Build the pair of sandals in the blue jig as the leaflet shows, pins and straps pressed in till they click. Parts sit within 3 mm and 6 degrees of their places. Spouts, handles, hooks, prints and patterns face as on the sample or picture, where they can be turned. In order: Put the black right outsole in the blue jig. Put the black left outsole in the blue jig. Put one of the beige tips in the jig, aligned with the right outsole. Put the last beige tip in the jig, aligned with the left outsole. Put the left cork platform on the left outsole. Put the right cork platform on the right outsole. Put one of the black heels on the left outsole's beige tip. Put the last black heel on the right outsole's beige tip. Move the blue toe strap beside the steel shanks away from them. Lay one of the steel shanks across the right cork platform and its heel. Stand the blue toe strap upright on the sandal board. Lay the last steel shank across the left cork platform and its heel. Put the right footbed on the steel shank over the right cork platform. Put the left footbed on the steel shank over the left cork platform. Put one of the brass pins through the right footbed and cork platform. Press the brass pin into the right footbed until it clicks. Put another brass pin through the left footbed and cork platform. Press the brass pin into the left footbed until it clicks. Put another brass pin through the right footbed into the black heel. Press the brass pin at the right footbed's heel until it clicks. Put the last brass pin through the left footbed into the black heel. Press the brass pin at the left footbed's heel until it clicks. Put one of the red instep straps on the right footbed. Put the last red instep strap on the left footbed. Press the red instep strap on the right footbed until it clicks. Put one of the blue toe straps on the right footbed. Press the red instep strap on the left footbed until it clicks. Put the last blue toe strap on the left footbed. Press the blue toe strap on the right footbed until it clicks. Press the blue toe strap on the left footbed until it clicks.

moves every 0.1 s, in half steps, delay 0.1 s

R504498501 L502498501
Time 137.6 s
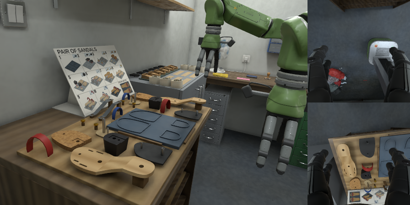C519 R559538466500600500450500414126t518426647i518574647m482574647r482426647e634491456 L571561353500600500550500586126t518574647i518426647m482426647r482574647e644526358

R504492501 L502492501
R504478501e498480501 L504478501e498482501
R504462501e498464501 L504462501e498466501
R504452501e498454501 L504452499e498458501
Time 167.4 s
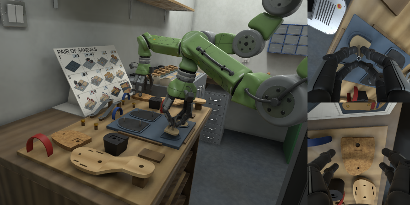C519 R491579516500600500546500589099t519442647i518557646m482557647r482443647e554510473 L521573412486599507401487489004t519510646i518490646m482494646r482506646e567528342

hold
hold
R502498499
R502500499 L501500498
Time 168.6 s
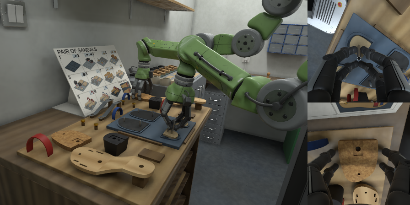C519 R491585517500600500546500589099t519442647i518557646m482557647r482443647e554512473 L521576412489599509401490490004t519510646i518490646m482494646r482506646e568529342

R501498498 L498506501491500484500
L494506502491500484500
L496504501495500489500
hold
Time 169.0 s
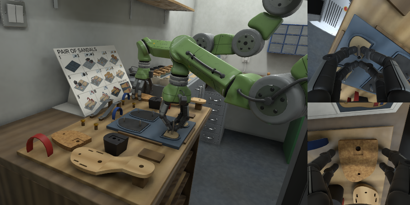C519 R490585516500600500546500589099t519442647i518557646m482557647r482443647e554512473 L520577412499600504400499490004t519509646i518490646m482494646r482506646e565528347

hold
L502488499499500504500
L504478499498500509500
L506478500498498515500e506490490
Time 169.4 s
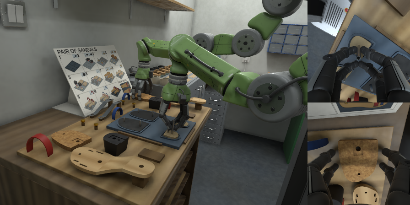C519 R491585516500600500546500589099t519442647i518557646m482557647r482443647e554512473 L520576412497600503401498490004t519509646i518490646m482494646r482506646e565528347

L508486500499498517500e507494488
L506492500498498515500e504498491
hold
hold
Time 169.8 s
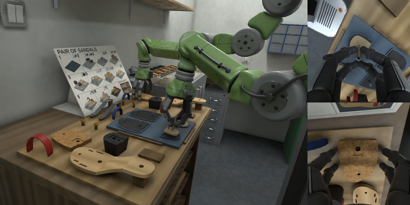C519 R491585516500600500546500589099t519442647i518557646m482557647r482443647e554512473 L521573412487599501401487489004t519509646i518490646m482494646r482506646e566526345

hold
L499502498502500499500
L499504498504502499500
L499508498505504496500
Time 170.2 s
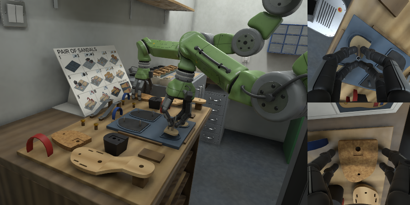C519 R490585516500600500546500589099t519442647i518557646m482557647r482443647e554512473 L521574413487599503401488489004t519509646i518490646m482494646r482506646e566527345

L499512496505504496500
L499512496505502496500
L501508498503502497500
L503504497
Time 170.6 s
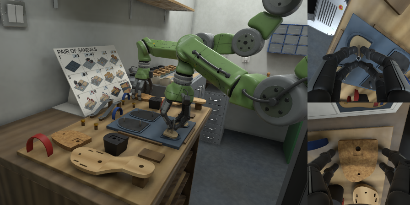C519 R491585516500600500546500589099t519442647i518557646m482557647r482443647e554512473 L521576412490599506401491491004t519509646i518490646m482494646r482506646e567528344

L503502497499500496500
L500504500495500489500
L494506502491500482500
L496506501494500485500
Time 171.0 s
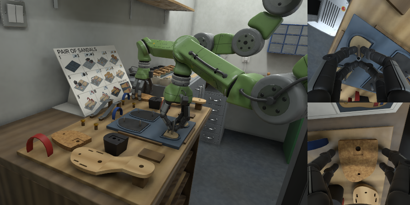C519 R491585516500600500546500589099t519442647i518557646m482557647r482443647e554512473 L520578412498600503400498491004t519509646i518490646m482494646r482506646e565527347

L498502501498500492500
hold
hold
hold
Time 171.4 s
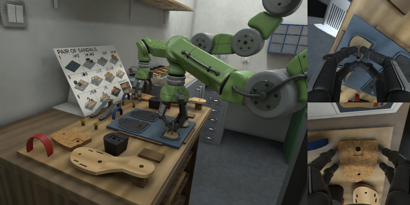C519 R491585516500600500546500589099t519442647i518557646m482557647r482443647e554512473 L520578412501600502400501491004t519509646i518490646m482494646r482506646e563527349

hold
R501502498t500503500i500497501m500498500r500502500 L502498499t500496498i500507497m500506497r500494497
Rt500505500i500494501m500496500r500504500 L502496499t500499499i500502499m500502499r500498499
R501502498i500495500 Lt500501500i500499500m500499500r500501500
Rt500503500i500496500m500496500r500504500
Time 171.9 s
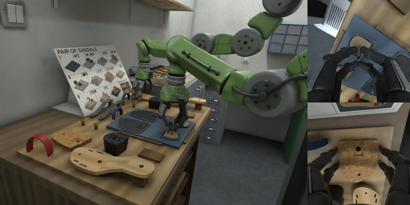C519 R491585516500600500546500589095t519445647i518555647m482556647r482444647e554512473 L520578413501600502400501491004t519510646i518490646m482494646r482506646e563527349

R501498498t500502500i500496500m500496500r500504500 L501496498t500501500i500499500m500499500r500501500
Ri500496500m500496500r500504500 L501490498t500501500i500499500m500498500r500502500
Rt500502500i500496500m500496500r500504500 L501470498t500505500i500495500m500495500r500505500
Rt500503500i500496500m500496500r500504500 L497448497t500511500i500490500m500487500r500513500e493486510
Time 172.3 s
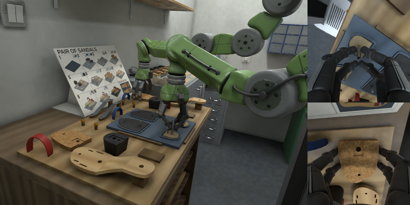C519 R490585516500600500546500589086t519448647i518550647m482551647r482449647e554512473 L520576412501600502400501491008t519512646i518488647m482492646r482508646e563525349

Rt500503500i500495500m500496500r500504500 L486442496498496501500t500516501i500485500m500482501r500518501e488490516
Rt500503500m500496500r500504500 L471452492498490501500t500518501i500482500m500479501r500521501e483492521
R501496498t500501500i500501500m500496500r500499500 L449472487500482500500t500519500i500481500m500479500r500521500e477492523
R501492496500504500500i500499500m500499500r500501500 L429488483500476500500t500519500i500480500m500479500r500521500
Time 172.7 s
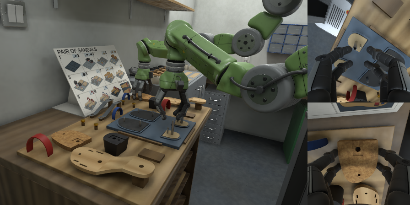C519 R491585516500600500546500589081t519450647i518548647m482547647r482452647e554512473 L516565411501600502401501487042t519530647i518472647m482473647r482527647e560524352

R501470481500516500500t500509499i500486499m500486499r500514499 L420498481498472501500t500519500i500480500m500480500r500520500
R500446463500532500500t500519498i500471496m500473496r500529496 L417500480498472501500t500518500i500480500m500480500r500520500
R499424438500556500500t500526497i500462493m500464493r500538493 L417498478500472500500t500513500i500485500m500485500r500515500
R500418417499578498500 L417498478501472502500
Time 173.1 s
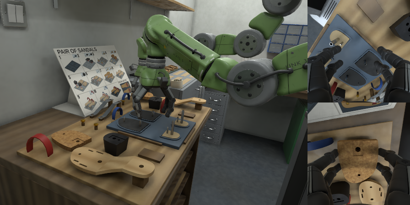C519 R490578511499600500560501580078t519452646i518546646m482545646r482453646e556512468 L498565408501600501406501467088t519553647i518449647m482449647r482551647e552523358

R500434402499590498500i500464493 L417498478499472502500
R499460399499594498500 L417498480499472502500e446490521
R497484399498596499500 L415498480501472502500r500501500e445488520
R497494399498598499500 L416500482501472502500
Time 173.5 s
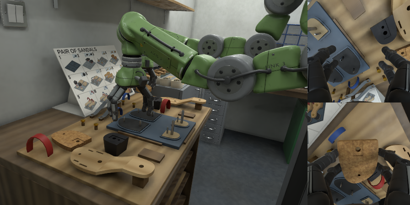C519 R490566492499600500596501527077t519453647i518546647m482545646r482454646e560515458 L480565403501600501414501448099t519557647i518443647m482443647r482557647e541521362

R499500399498596499500 L418498481499472502500
R496498397499596498500 L417498480499472502500
R499500399498596499500 L417502480501472502500
R499500399498596501500 L418508481501472502500
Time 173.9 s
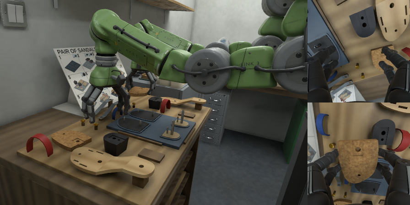C519 R489566473500600500594500466077t519453647i518546647m482545646r482454646e562519451 L465565399501600500425501434099t519557647i518443647m482443647r482557647e531519365

R499500401498596501500 L418528483499472504500
R497498401499594498500 L425550484499474504500
R497500401498594499500 L440560486501478502500
R498500403498596501500 L460554490501486502500
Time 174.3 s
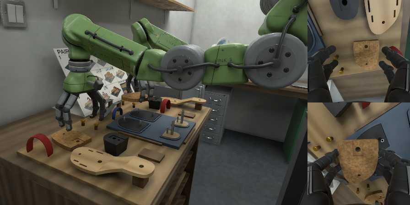C519 R488566450500600501543501410077t519453647i518546647m482545646r482454646e562526441 L445572395501600500441500419099t519557647i518443647m482443647r482557647e515520367

R500502402498594501500e493508467 L480534495501492504500
R501506406498590501500e495502466 L496514501
R501522423498576501500
R501538444498558501500
